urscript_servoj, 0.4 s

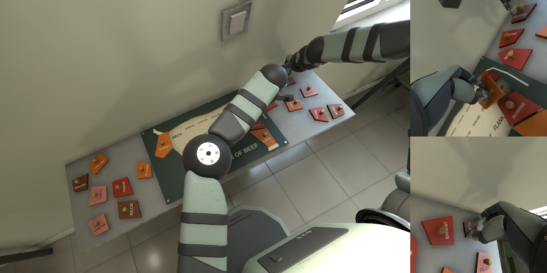R joints 132 23 9 92 32 1 6, 587 -377 60, 0 0 -100, 81 -59 0, 13, tips 13 21 105, 13 58 106, 6 37 62, -9 34 55. L joints 99 -21 87 51 75 18 -32, 524 -168 69, -9 3 -100, -97 22 9, 2, tips 12 -28 105, 14 -47 105, 6 -37 60, -8 -34 54. Torso joints 726. Base. Camera 231 108 649, 40 -13 -91, -44 -90 -6
servoj([2.3032, 0.4077, 0.1504, 1.6122, 0.5516, 0.0235, 0.1065]) # right
rq_move(213) # right
set_thumb([0.013, 0.021, 0.105]) # right
set_index([0.013, 0.058, 0.106]) # right
set_middle([0.006, 0.037, 0.062]) # right
set_ring([-0.009, 0.034, 0.055]) # right
servoj([1.7214, -0.3702, 1.5221, 0.8952, 1.3042, 0.3144, -0.5541]) # left
rq_move(249) # left
set_thumb([0.012, -0.028, 0.105]) # left
set_index([0.014, -0.047, 0.105]) # left
set_middle([0.006, -0.037, 0.060]) # left
set_ring([-0.008, -0.034, 0.054]) # left
set_torso([0.726])
set_base([0.000, 0.000, 0.0000])

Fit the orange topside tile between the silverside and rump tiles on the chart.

servoj([2.2108, 0.4011, 0.1479, 1.4910, 0.6452, -0.0197, 0.2436]) # right
rq_move(210) # right
servoj([1.7997, -0.1307, 1.4132, 1.2691, 1.2957, 0.2628, -0.3289]) # left
rq_move(255) # left
set_thumb([0.012, -0.029, 0.104]) # left
set_middle([0.005, -0.037, 0.060]) # left
set_base([0.000, 0.000, -0.0001])
